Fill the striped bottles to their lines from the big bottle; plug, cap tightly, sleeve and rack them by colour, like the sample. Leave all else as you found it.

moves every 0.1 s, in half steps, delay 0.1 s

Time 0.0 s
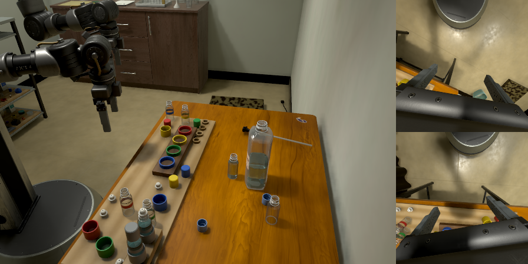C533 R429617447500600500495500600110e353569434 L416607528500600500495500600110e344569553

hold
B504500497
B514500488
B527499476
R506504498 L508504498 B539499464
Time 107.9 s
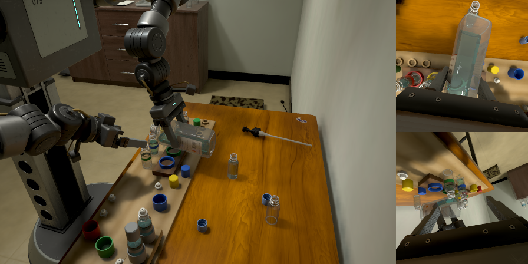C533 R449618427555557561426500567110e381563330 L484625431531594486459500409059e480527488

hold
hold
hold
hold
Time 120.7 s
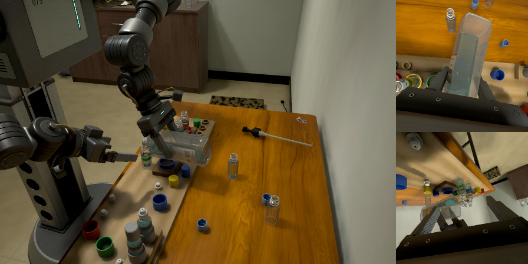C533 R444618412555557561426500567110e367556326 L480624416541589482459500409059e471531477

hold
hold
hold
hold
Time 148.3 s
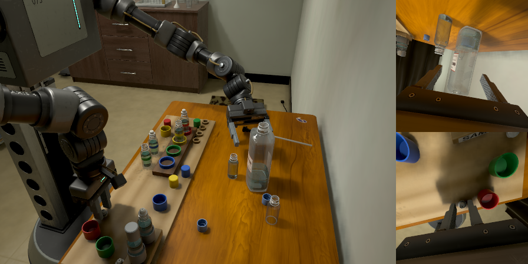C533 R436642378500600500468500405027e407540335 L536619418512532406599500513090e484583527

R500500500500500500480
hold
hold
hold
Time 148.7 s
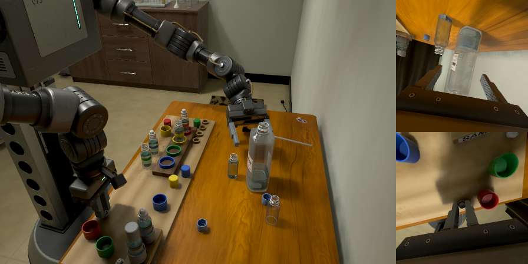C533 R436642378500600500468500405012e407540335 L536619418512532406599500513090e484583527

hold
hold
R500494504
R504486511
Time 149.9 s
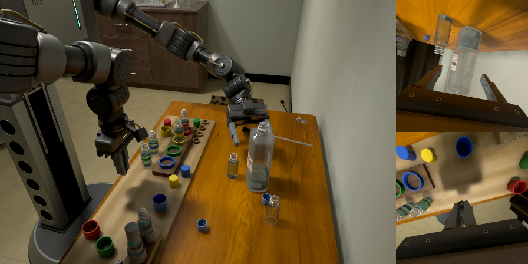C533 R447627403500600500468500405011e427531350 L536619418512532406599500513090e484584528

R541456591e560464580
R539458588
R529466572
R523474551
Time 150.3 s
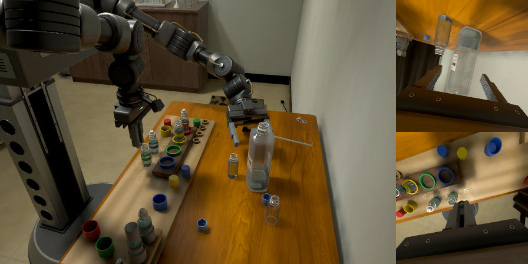C533 R455618421500600500468500405011e440524366 L536620418512532406599500513090e484584527

R512486527
R504494511
hold
R500500500
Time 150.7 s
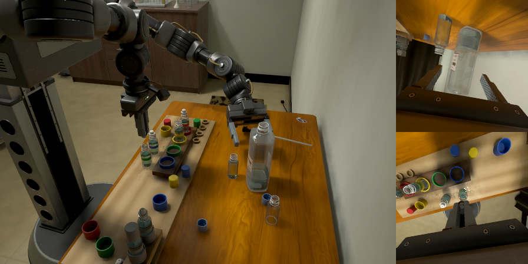C533 R457616426500600500468500405011e443522373 L536619418512532406599500513090e484584527

hold
hold
hold
R497508499
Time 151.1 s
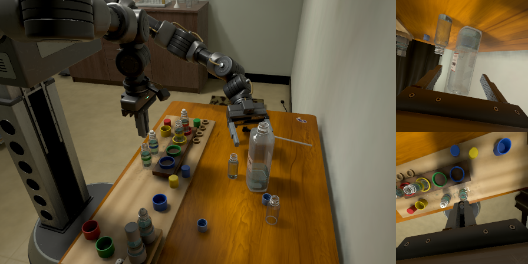C533 R457616427500600500468500405011e443522373 L536619418512532406599500513090e484584527

R497516497
R497528497
R497534499
R497532499
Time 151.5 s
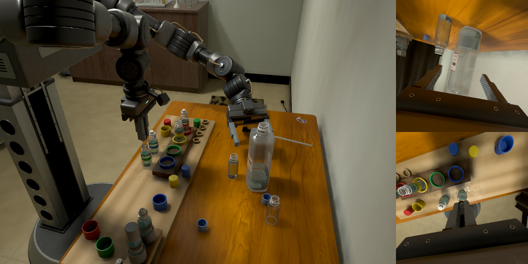C533 R457620426500600500468500405011e443524373 L536619418512532406599500513090e484584527

R498528501
R500520500
R500514500
hold
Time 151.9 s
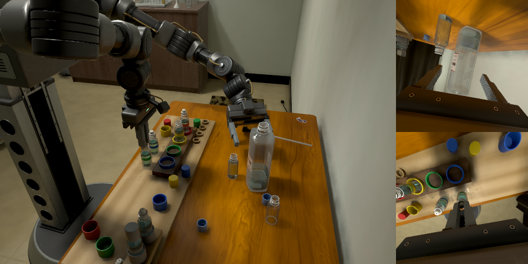C533 R457624426500600500468500405011e444529373 L536619418512532406599500513090e484584527

hold
hold
hold
R500506500500500500516
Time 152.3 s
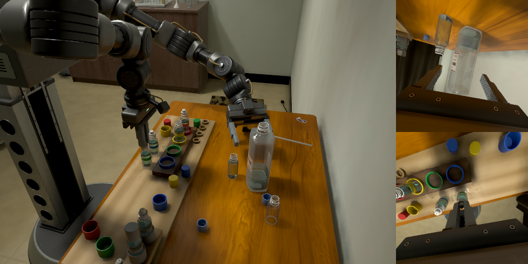C533 R457624426500600500468500405011e444529373 L536619418512532406599500513090e484584527

hold
hold
hold
R500496500
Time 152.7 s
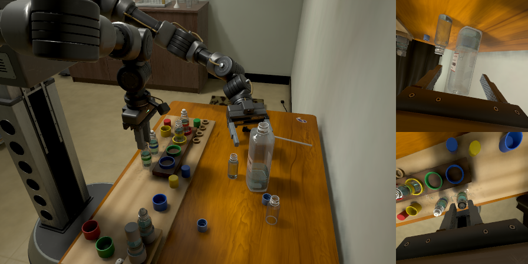C533 R457625426499600500468500405027e444530373 L536620417512532406599500513090e484584527

R498482501499500498500
R499466496
R500452483499500496500
R499446462498498494500e473448467
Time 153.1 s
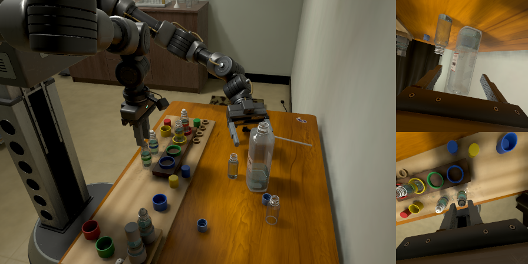C533 R457621426501600500468500405027e444527373 L536619418512532406599500513090e484584527

R497456430498498494500
R494476404498498494500
R492492388498498494500
R494500381498498494500
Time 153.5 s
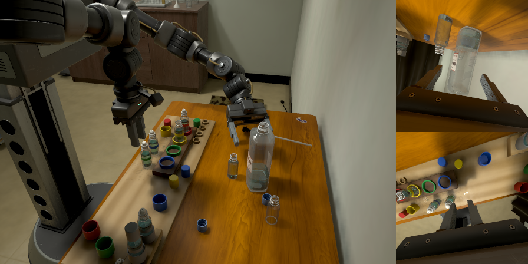C533 R456614411505600499470500405027e436520362 L536619418512532406599500513090e484584527

R493500379498500494500
R494500381497500493500e411502422
R494500381497498493500e407502428
R494502381497498493500e408506438
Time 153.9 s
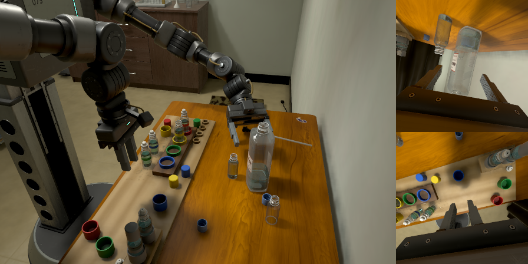C533 R455614387509600497470500404027e419520345 L536619418512532406599500513090e484584527

R492512383498498494500
R495526389497498493500
R494546398497498493500
R495562406497500493500
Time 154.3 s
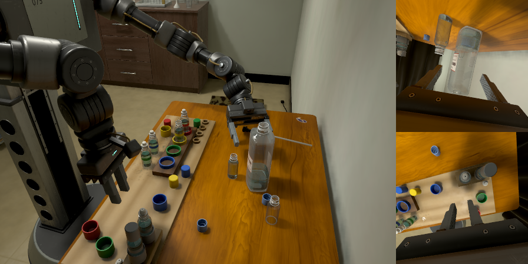C533 R454617364514599496472501404027e401524334 L536619418512532406599500513090e484584527

R495570414498500494500
R496570422498498494500
R496554444e478526491
R498538467499500496500e492514496
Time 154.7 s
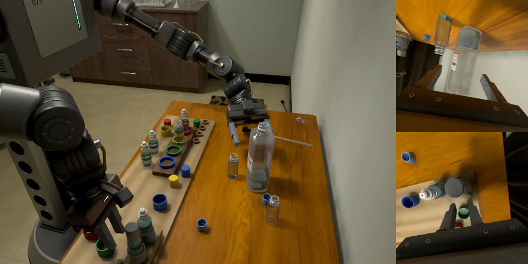C533 R453629348517598496473501404027e391533329 L536619417512532406599500513090e484584527

R501518487e497508499
hold
hold
hold
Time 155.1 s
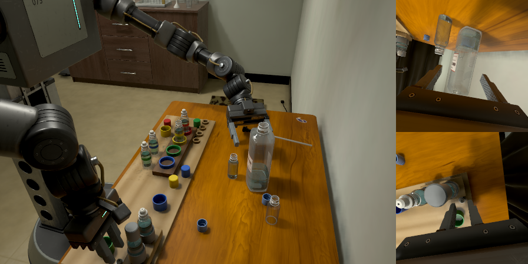C533 R452635344519598495473500404027e390535328 L536620418512532406599500513090e484584527

hold
hold
hold
R499498503
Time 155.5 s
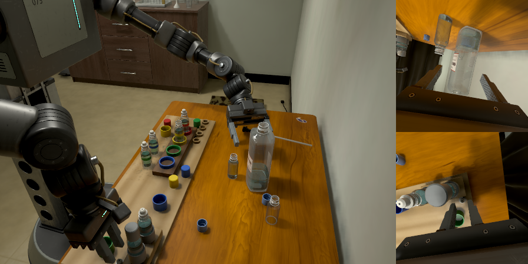C533 R452634344519598495473500404027e390535328 L536619418512532406599500513090e484584527

hold
hold
hold
R502508499
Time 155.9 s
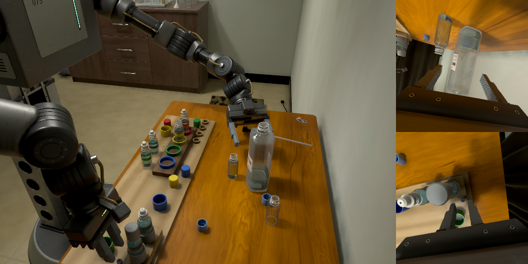C533 R452634344519598495473500404027e390535328 L536619418512532406599500513090e484584527

R502516499
R502526499
R502532499
R502528499
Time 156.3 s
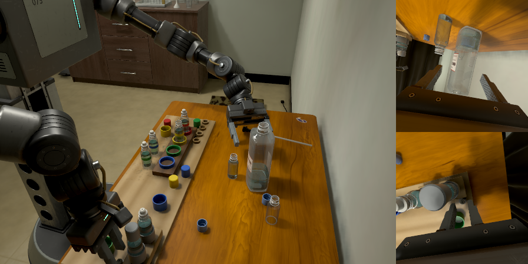C533 R453638344519598495473501404027e391536329 L536619418512532406599500513090e484584527

R500520500
hold
hold
hold
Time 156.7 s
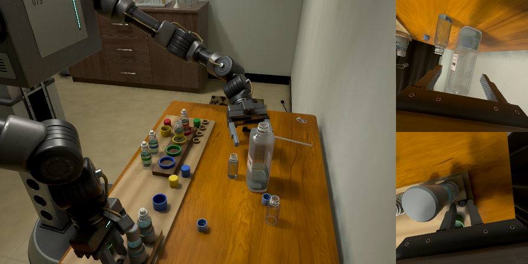C533 R453642344519598495473500404027e392539329 L536619418512532406599500513090e484584527

R500500500498500501480
hold
hold
hold
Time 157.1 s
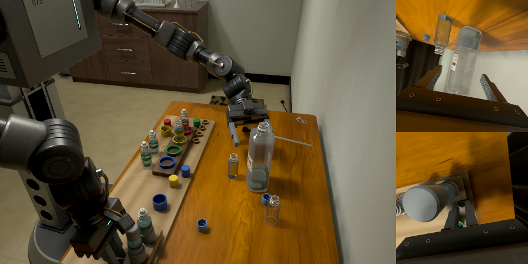C533 R453642344519598494473500404012e392539329 L536619418512532406599500513090e484584527

hold
hold
R501492502500500500496
R501478502
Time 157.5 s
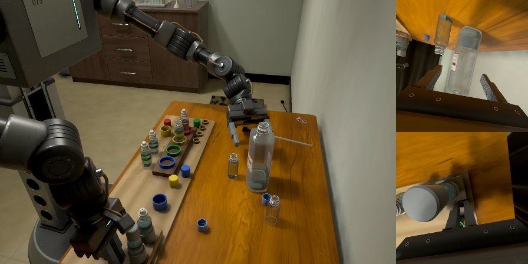C533 R453642344518598494473500404011e392539329 L536619418512532406599500513090e484584527

R500454500
R500426500
R499404503e479448495
R500394504500502500500e482444498
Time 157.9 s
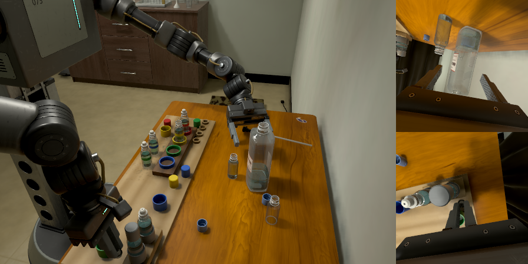C533 R453633344519598494473500404011e390535328 L536619417512532406599500513090e484584527

R504404516e490446502
R509424535
R517450562
R522474586
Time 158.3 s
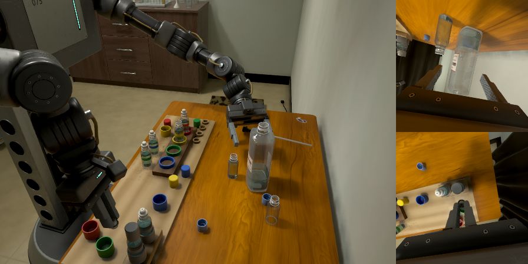C533 R454613348519598494472500404011e388525329 L536619417512532406599500513090e484584527

R526492603500502500500
R526500610
R525500612e588484546
R525500612
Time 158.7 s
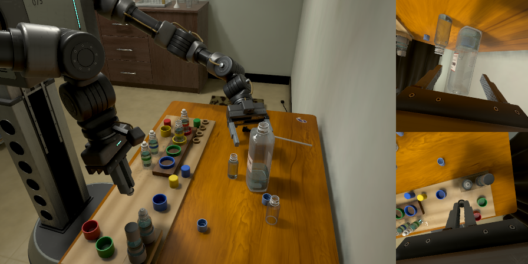C533 R459611369519598494471499404011e402522334 L536619418512532406599500513090e484584528

R527500612
R526500610
R527500612500502500500
R526500610e583488580
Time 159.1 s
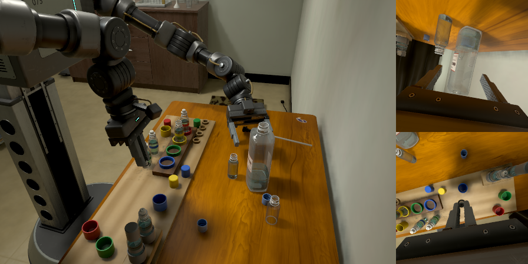C533 R464611391519598494471500404011e420519346 L536619418512532406599500513090e484584527

R525500612
R525498612502500499500
R524500610
R526500608e559492600
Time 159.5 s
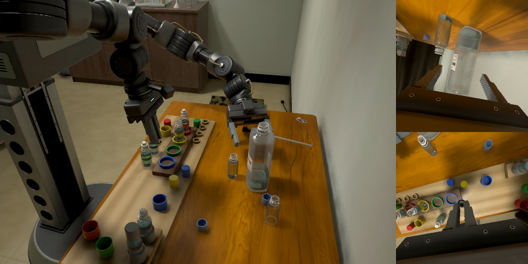C533 R469611413519598494470500405011e436518364 L536619418512532406599500513090e484584527

R526500610500502500500e554478610
R526498610e547480613
R526498608e538490607
R524500602e531500599
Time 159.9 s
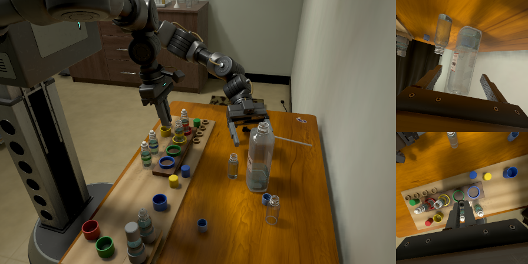C533 R475611435519598493469500405011e448515385 L536619418512532406599500513090e484584527

R519500585
R514500559
R508498533
R503498514
